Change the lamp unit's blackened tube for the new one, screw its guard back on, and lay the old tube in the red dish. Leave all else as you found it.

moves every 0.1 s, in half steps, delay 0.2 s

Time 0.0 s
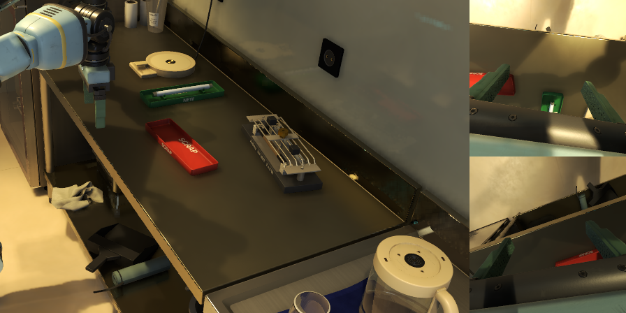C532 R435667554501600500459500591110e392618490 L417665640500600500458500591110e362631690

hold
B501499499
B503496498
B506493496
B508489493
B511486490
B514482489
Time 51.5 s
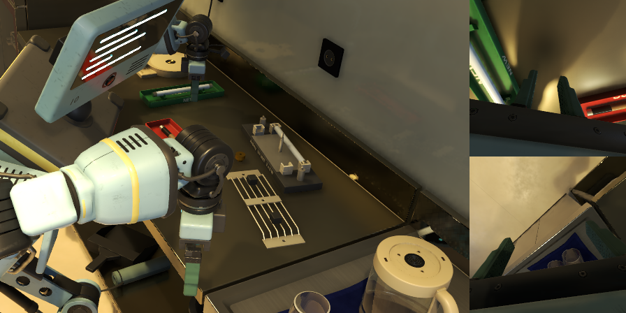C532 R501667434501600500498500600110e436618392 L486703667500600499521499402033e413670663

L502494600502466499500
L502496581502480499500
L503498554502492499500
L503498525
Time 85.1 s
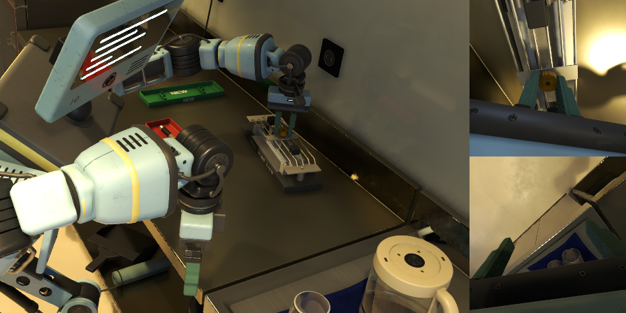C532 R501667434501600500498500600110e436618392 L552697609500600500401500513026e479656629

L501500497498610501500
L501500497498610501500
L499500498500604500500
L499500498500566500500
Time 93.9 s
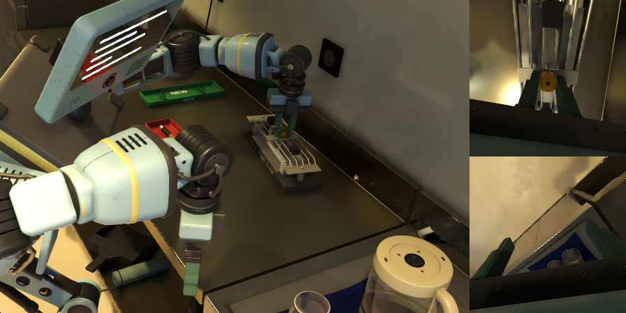C532 R500667434501600500498500600110e436618392 L552697608500600500600500498026e479654629

L503500501500612500504
L503500501500612500500
L503500501500612500500
L503500501500612500500
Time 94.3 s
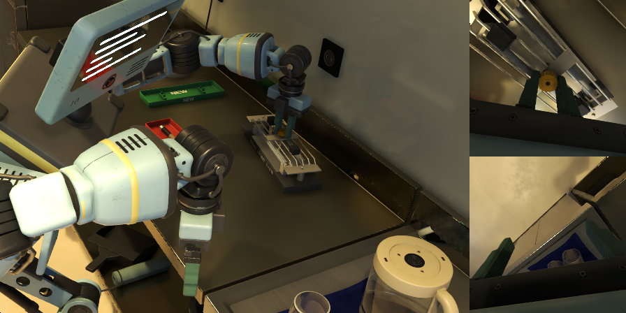C532 R500667434501600500498500600110e436619392 L552697608500600500566500425026e479654629

L504500500500612500500
L504500500500612500500
L504500500500612500500
L504500498500612500500e499496498
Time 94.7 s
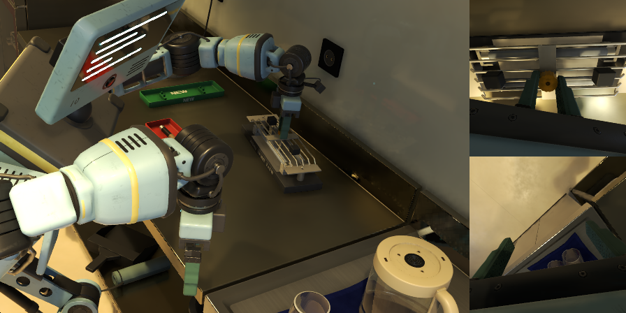C532 R500667434501600500498500600110e436619392 L552698608500600500488500401026e479655629

L504500498500612500500
L504500498500612500500
L504500498498612501500
L504500498498612501500
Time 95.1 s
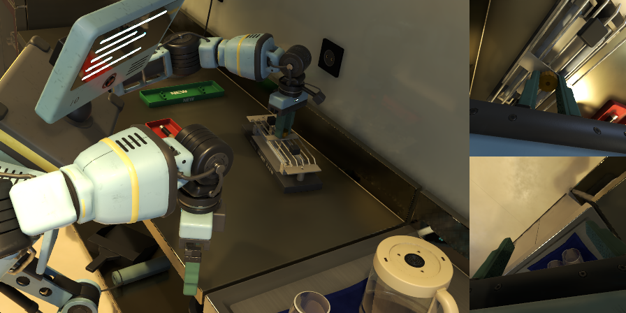C532 R500667434501600500498500600110e436619392 L552698608500600501418500442026e479655629

L503500497500612500500
L503500497500612500500
L501500497498612501500
L501500497498614501500e500498500
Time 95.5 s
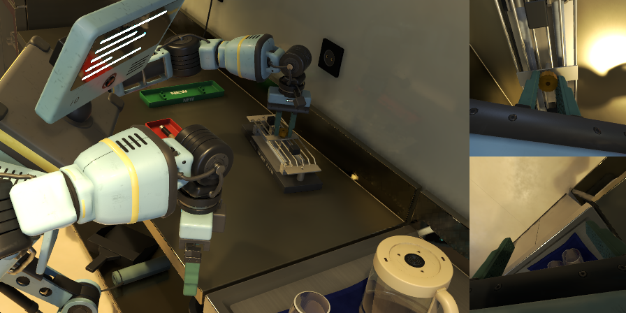C532 R501667434501600500498500600110e436619392 L552698609500600500402500522026e479657629

L501500497498612501500
L501500497498612501500
L501500497500604500500
L499500498500564500500
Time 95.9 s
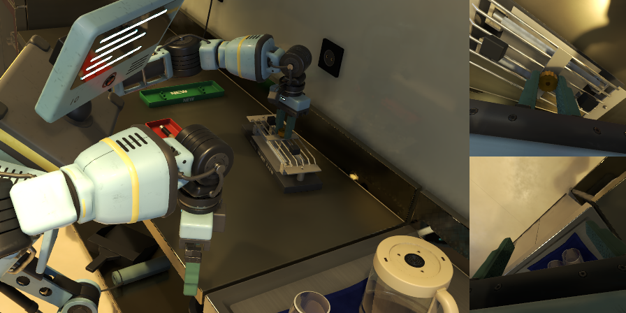C532 R501667434501600500498500600110e436618392 L552698608500600500443500582026e479657629

L499500498500522500500
L500500500500504500500
hold
hold
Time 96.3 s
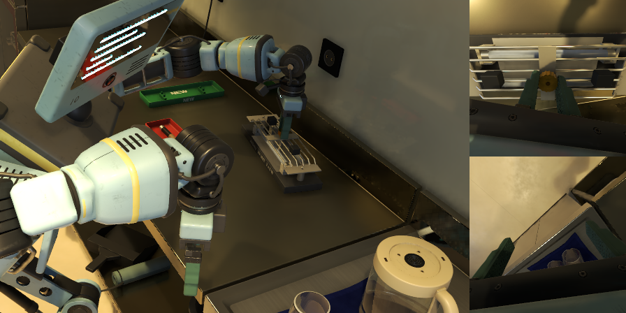C532 R501667434501600500498500600110e436618392 L552698608500600500489500599026e479657629

L500500500500458500512
L500500500500414500500
L500500500500398500500
L500500500500400500500e500494500
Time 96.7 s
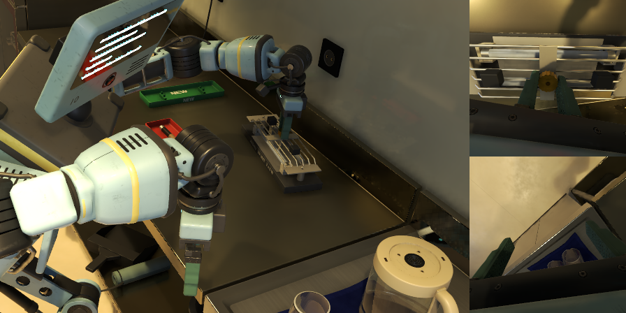C532 R501667434501600500498500600110e436618392 L552698608500600500477500597034e479657629

L500500500500400500500
L500500500500400500500
L500500500500400500500
L500500500500400500500
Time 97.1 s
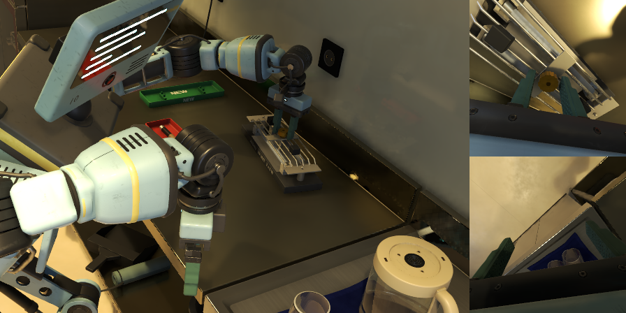C532 R501667434501600500498500600110e436618392 L552698608500600500416500555038e479657629

Re500502500 L500500500499398498500e498492501
L500500500500398500500
L500498500500400500500
L500500500500400500500
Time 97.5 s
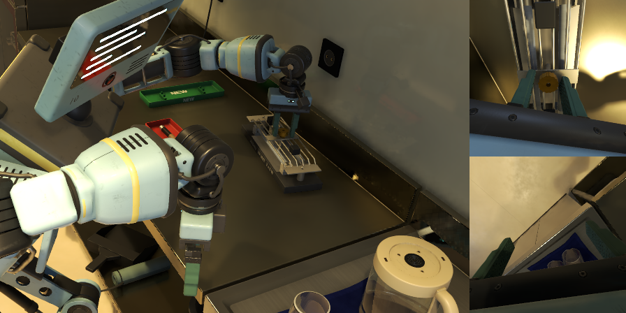C532 R501667434501600500498500600110e436618392 L552698608500600500404500472038e479656629

L500500500500400500500
L500500500500412500481
L500500500500480500500
L500500500500552500500
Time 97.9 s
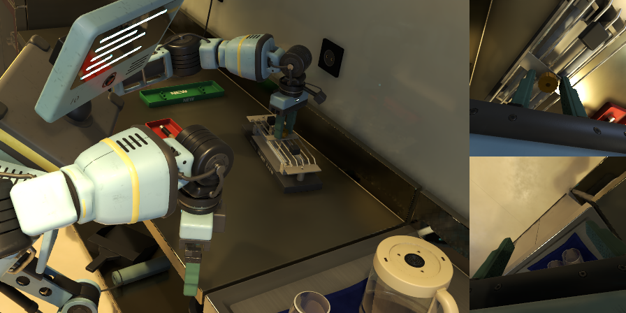C532 R501667434501600500498500600110e436618392 L552698608500600500449500414037e479656629

L500500500500584500500
L500502500500590500500e497498499
L501502502500590500500
L501502502500590500500
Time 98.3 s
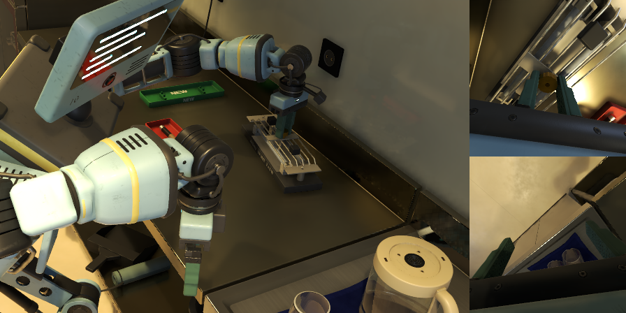C532 R501667434501600500498500600110e436618392 L552698608500600500427500431027e479656629

L501502502500590500500
L501502502500586500500
L503502501500578500504
L503502501500566500500
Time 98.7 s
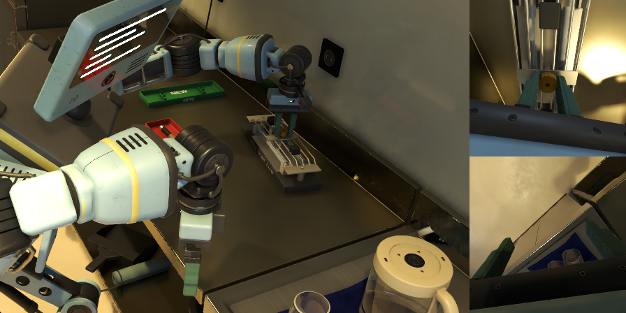C532 R500667434501600500498500600110e436618392 L552698608500600500400500500026e479656629

L503502501500540500500
hold
L503502501
hold
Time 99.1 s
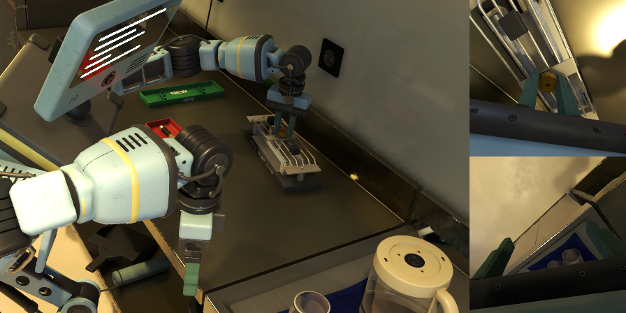C532 R500667434501600500498500600110e436618392 L552698608500600500407500537026e479657629

hold
hold
L503502501499530498500
L503502501499552498500
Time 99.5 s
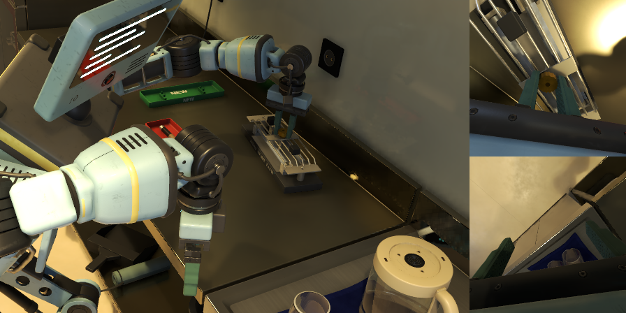C532 R500667434501600500498500600110e436618392 L552698608500600500407500538026e479657629

L502502499500538500500
L501502497500516500490
hold
hold
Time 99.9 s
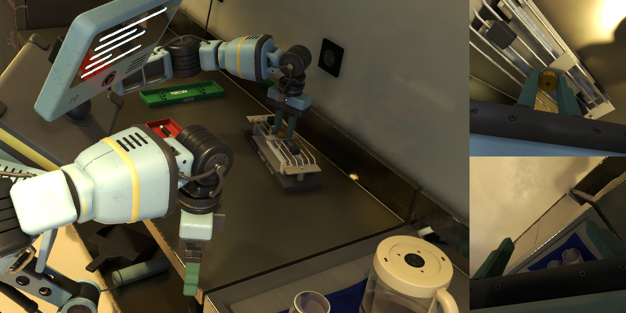C532 R501667434501600500498500600110e436618392 L552698608500600500419500559027e479657629

hold
hold
L502502499500500500521
hold
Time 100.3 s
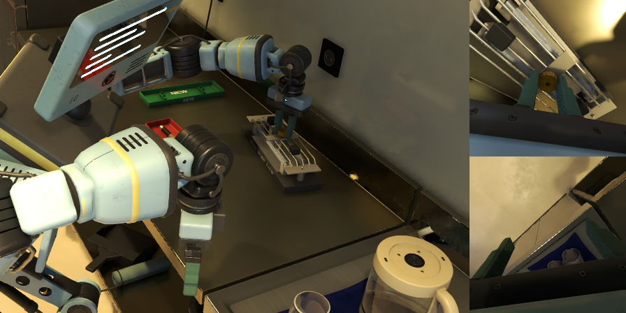C532 R500667434501600500498500600110e436618392 L552698608500600500420500560027e479657629

hold
hold
L500490500
L500470500
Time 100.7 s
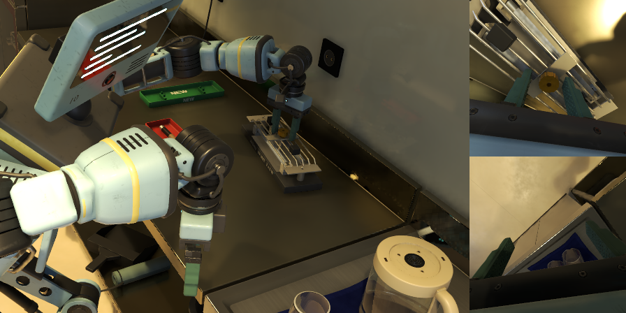C532 R501667434501600500498500600110e436618392 L552698608500600500420500560048e480657629

L497448497
L491428495e498464490
L482422490e492456493
L474424486
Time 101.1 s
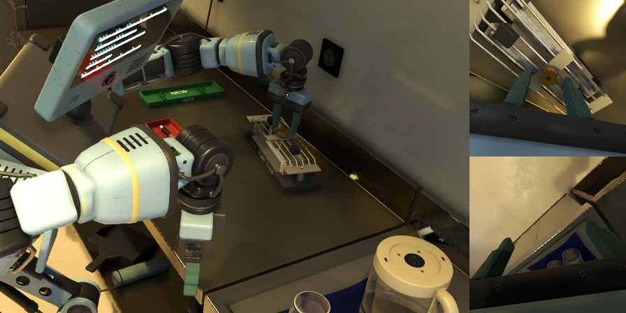C532 R501667434501600500498500600110e436618392 L552692608500600500420500560048e480655628

L474440486
L480458489
L489476494
hold
